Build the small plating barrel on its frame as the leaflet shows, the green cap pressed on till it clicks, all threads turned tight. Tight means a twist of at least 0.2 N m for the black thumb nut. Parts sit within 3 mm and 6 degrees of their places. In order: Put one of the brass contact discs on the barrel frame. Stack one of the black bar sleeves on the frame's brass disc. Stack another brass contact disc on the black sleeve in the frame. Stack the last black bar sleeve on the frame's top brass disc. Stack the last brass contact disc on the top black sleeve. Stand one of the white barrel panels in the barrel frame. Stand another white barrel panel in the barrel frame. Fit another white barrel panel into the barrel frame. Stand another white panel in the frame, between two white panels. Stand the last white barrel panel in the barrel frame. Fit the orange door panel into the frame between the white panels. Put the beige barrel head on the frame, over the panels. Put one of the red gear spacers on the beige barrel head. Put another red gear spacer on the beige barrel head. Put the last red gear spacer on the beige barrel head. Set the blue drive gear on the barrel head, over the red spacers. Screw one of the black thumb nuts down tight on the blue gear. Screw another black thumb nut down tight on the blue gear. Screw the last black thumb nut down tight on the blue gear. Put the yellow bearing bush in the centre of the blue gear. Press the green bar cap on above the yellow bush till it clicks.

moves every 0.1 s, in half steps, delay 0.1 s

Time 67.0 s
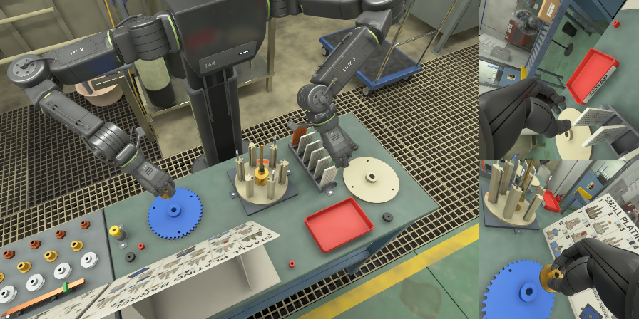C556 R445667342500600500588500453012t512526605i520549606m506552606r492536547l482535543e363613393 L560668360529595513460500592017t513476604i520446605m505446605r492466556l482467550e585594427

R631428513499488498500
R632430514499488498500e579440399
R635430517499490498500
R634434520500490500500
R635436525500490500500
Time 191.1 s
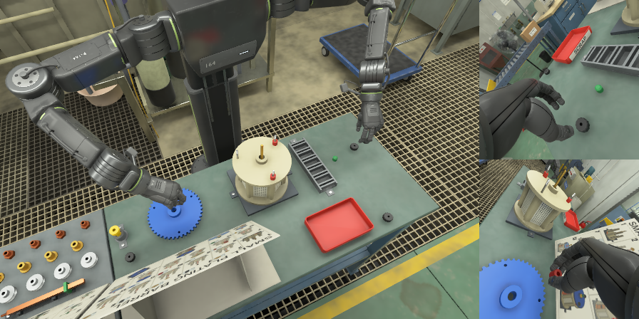C556 R449670338499600500600501496008t513529605i520548606m505551605r492535548l482535544e370611382 L591687397500600500495500600037t512485605i520436605m506436606r491466555l482467550e602612488

R601428576500480497500e531474461 Le502496496
R603430577502480499500
R604434579502480499500
R604438579500478500500
R604446579500480500500e564464443
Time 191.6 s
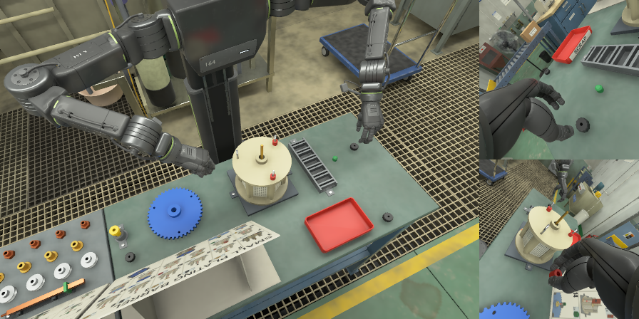C556 R468658351500600500600500508008t513529605i520548606m505551605r492535548l482535544e376607376 L592687397500600500495500600037t512485605i520436605m506436606r491466555l482467550e602611487

R603456577502480499500e576460441
R593474572502482499500t502509498m500495498r500501500
R579490563500484497500
R557514547500488497500
R537528532500492497500
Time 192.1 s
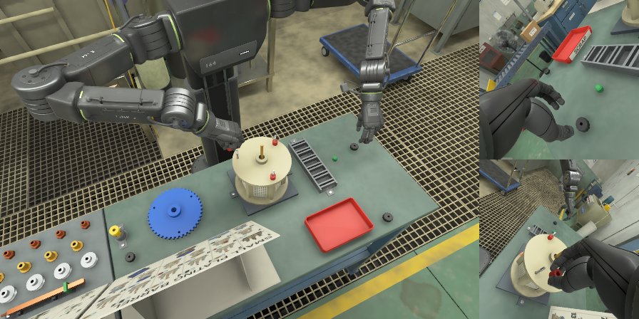C556 R486652364499600500598501520008t514529605i520548606m505551605r492536548l482535544e389600365 L592687397500600500495500600037t512485605i520436605m506436606r491466555l482467550e602612488

R518528517502494499500
hold
hold
hold
hold
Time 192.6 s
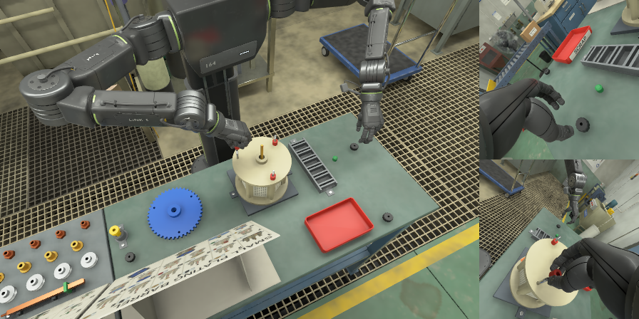C556 R490656367500600501597500523008t514529605i520548606m505551605r492536548l482535544e395601362 L592687397500600500495500600037t512485605i520436605m506436606r491466555l482467550e602612488

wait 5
R496502501
R494506502
R491510502
R492512503t500509497
R497514502
R501516502
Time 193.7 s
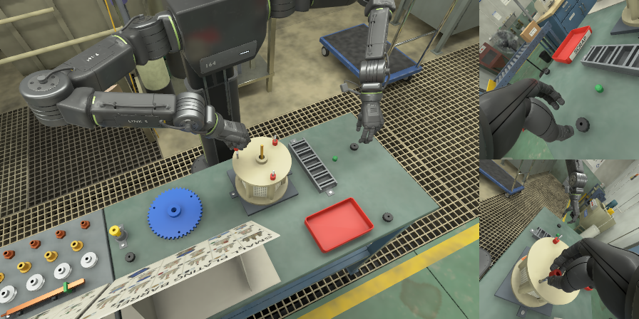C556 R489657367500600500597500523008t513529605i520548606m505551605r492536548l482535544e394602362 L592687397500600500495500600037t512485605i520436605m506436606r491466555l482467550e602612488

R503516500
R500516500
R497520502
R497526502
R497534502
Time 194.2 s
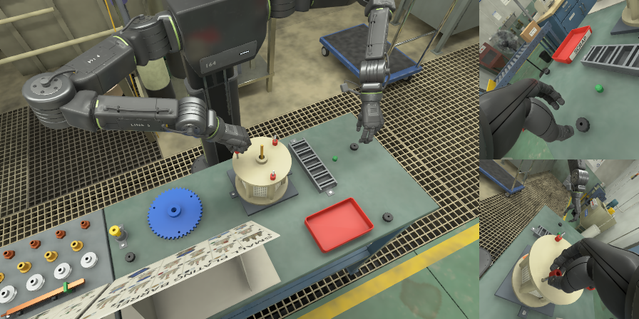C556 R489661367500600501597500523008t513529605i520548606m505551605r492536548l482535544e394603361 L592687397500600500495500600037t512485605i520436605m506436606r491466555l482467550e602612488

R497536502
R498532501
R498524501
R498514501
R497510502t500507498i499497499m500497499
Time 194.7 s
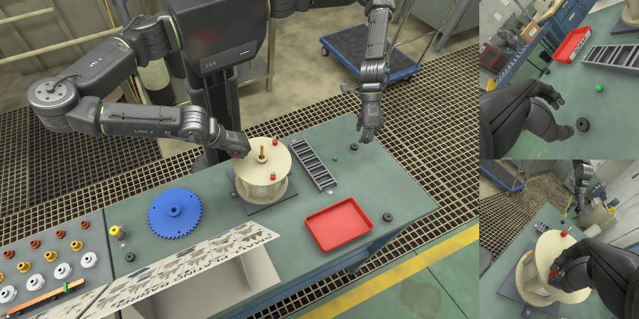C556 R489667367500600501597500523008t513529605i520548606m505551605r492536548l482535544e395605361 L592687397500600500495500600037t512485605i520436605m506436606r491466555l482467550e602612488

Rt500502500i500499500m500499500
R498504501t500499500i500501500m500501500
Rt500499500i500501500m500501500e506494498
Rt500498500i500502500m500502500
Rt500498500i500502500m500502500
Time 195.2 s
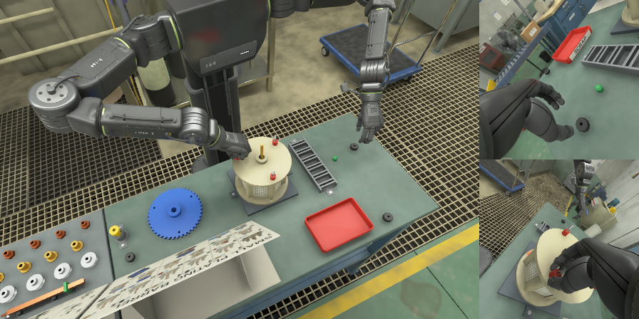C556 R489668367500600501597500523012t513527605i520550606m505553606r492536548l482535544e395605361 L592687397500600500495500600037t512485605i520436605m506436606r491466555l482467550e602612488

Rt500494500i500506500m500506500r500500501l500500501
Rt500494499i500506499r500500503l500500502
Rt500496499m500503499r500498505l500500503
Rl501498504
R497496502m500499500r500500502
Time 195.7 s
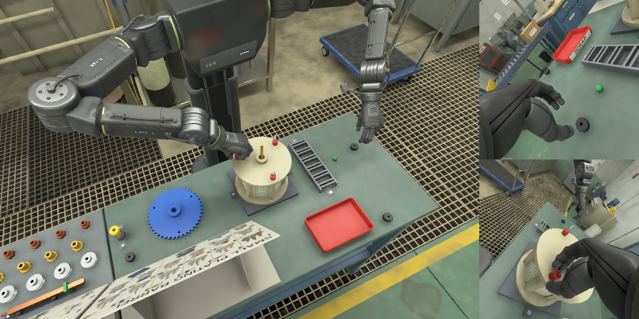C556 R489668367500600501597500523023t513522604i520556605m505558605r492534552l482534546e396605361 L592687397500600500495500600037t512485605i520436605m506436606r491466555l482467550e602612488

R497482502r500500502l500499502
R497462502t500497500i499504500m500503500l500500502
R497438502t500491500i499509500m500509500
R493422500500502500500t500486500i500514500m500514500r500500501
R477428490t500488500
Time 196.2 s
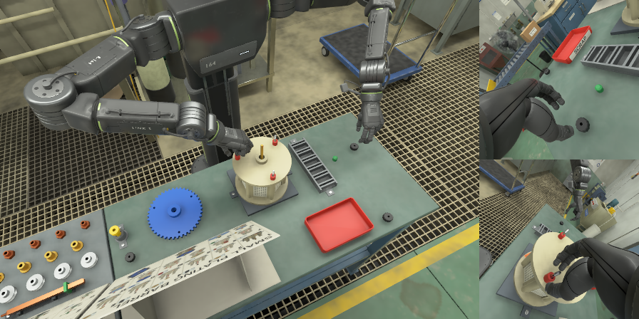C556 R489660367500600500597500523039t513514604i520565605m505565605r492534555l482533550e394603362 L592687397500600500495500600037t512485605i520436605m506436606r491466555l482467550e602612488

R459444479500504500500m500507500
R430474465500506500500
R408502452500508500500
R392530445500510500500e418528564
R382550439500510500500
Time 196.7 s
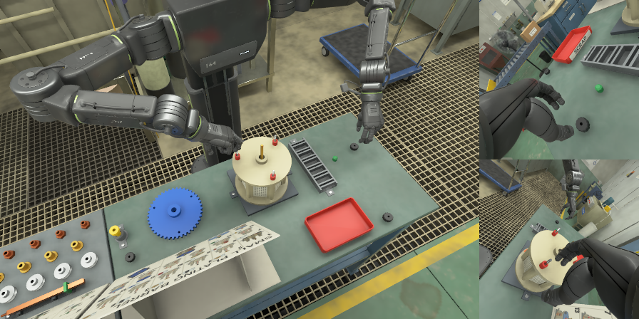C556 R479655361500600500598500520053t513507604i520572605m505572605r492534555l482533550e385603368 L592687397500600500495500600037t512485605i520436605m506436606r491466555l482467550e602612488

R381564440500510500500
R381574440500512503500
R385582442500512503500
R387586446500512503500
R394588448498510501500
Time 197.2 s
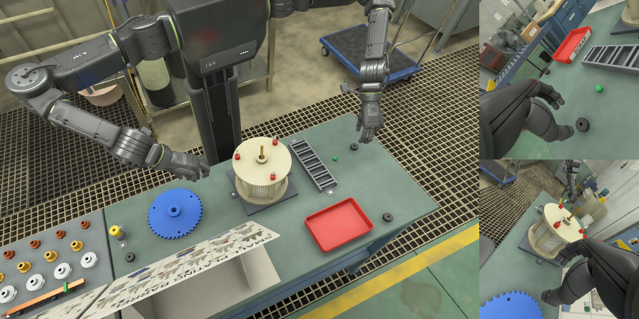C556 R456668349501600501599499512053t513507604i520572605m505572605r492534555l482533550e372610380 L591687397500600500495500600037t512485605i520436605m506436606r491466555l482467550e602612488

R405584452498510501500
R422574461498508501500
R441560472498506501500
R462538484
hold
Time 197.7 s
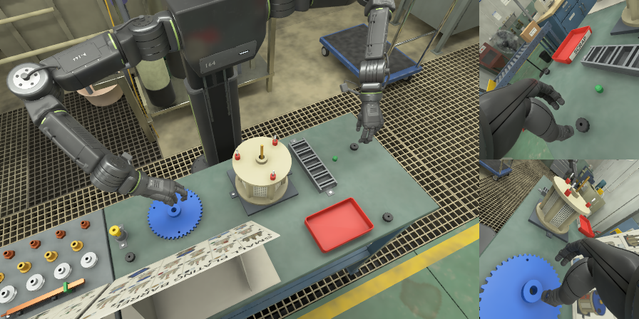C556 R439684340501600500600499507053t513507604i520572605m505572605r492534555l482533550e368613385 L591687397500600500495500600037t512485605i520436605m506436606r491466555l482467550e602612488

R493506498
hold
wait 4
R502498503
hold
hold
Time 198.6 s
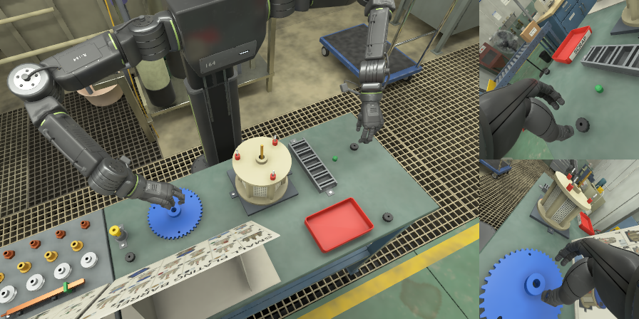C556 R438685340500600500600500506053t513507604i520572605m505572605r492534555l482533550e368613385 L591687397500600500495500600037t512485605i520436605m506436606r491466555l482467550e602612488

hold
hold
R498516504
R498536504
R498558504
R497570502
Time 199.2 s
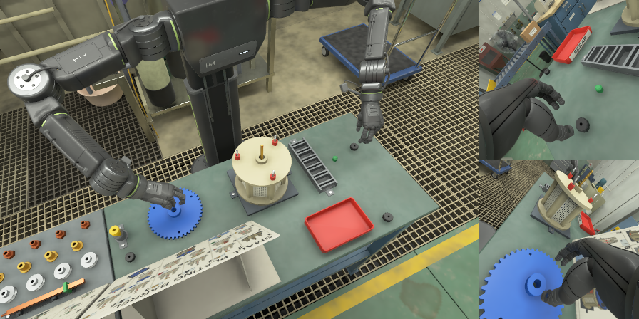C556 R438687340500600500600500506053t513507604i520572605m505572605r492534555l482533550e368613385 L591687397500600500495500600037t512485605i520436605m506436606r491466555l482467550e602612488

R498568501
R498558501
R500544503e514506482
R500532503t500504500i500496500m500497500e512504486
R500520503t500506500i500494500m500495500e509498488
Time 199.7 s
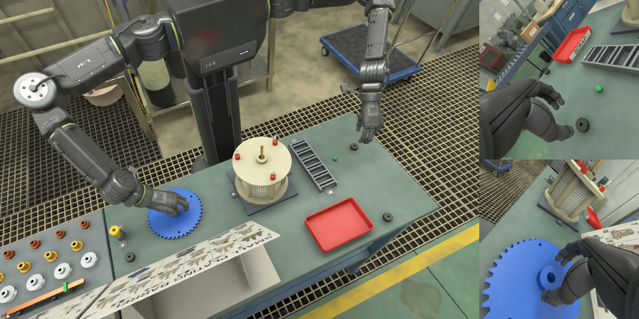C556 R438699340500600500600500506053t513507604i520572605m505572605r492534555l482533550e372615381 L591687397500600500495500600037t512485605i520436605m506436606r491466555l482467550e602612488

Ri500494500m500495500
R498504501t500505500i500495500m500495500
Rt500504500i500495500m500495500
Rt499500500i500495500m500495500
Rt500499500i500496500m500495500
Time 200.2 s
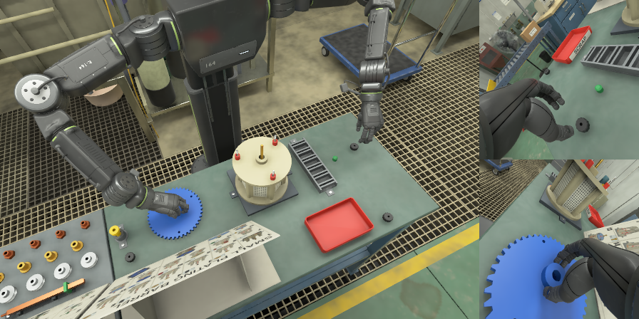C556 R438702340500600500600500506039t513513604i520564605m505565605r492534555l482533550e373615379 L591687397500600500495500600037t512485605i520436605m506436606r491466555l482467550e602612488

Ri499501500m500495500
Rt500499500m500495500
Rt500502500i499500500m500499500
Rt500509499i500495500m500497499r500500499l500500499
Rt501516498i500492499m500494498r500500497l500500498
Rt501519497i499491499m500491497l501500498
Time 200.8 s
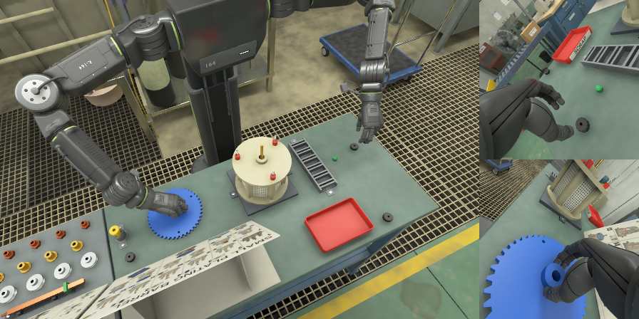C556 R438702340500600500600500506035t513513604i520562605m505560605r492534555l482533550e373615379 L591687397500600500495500600037t512485605i520436605m506436606r491466555l482467550e602612488

Ri499492498l501500498
R501494502t501516497i499491498m500490497r500500498l501500498
R501488502t500513498i499493499m500492498r500500498
R501472502r500500498l500500498
R501452502t501515497i499492498m499491497r500500498l500500498
R505424504t501517497i499491498r500500498
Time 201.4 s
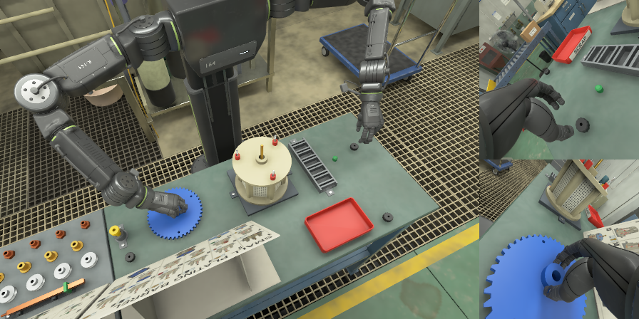C556 R438700340500600500600500506034t513514605i520561606m506560606r492534550l483533546e372615380 L591687397500600500495500600037t512485605i520436605m506436606r491466555l482467550e602612488

R510398507500498500500t501515497i499492498r500500498l500500498
R524376512t501518496m500491497r500501498l500501498
R538364516500496500500t501519496i499491498m500490497
R554362521
R568364526500496500500r499501499l500501499
